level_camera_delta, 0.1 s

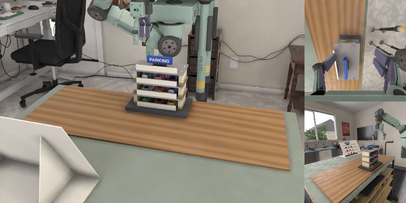R -49 367 1293, 0 100 0, 28 0 96, 100. Base. Camera 646, 0 45 90, 100 1 0

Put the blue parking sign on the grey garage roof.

done
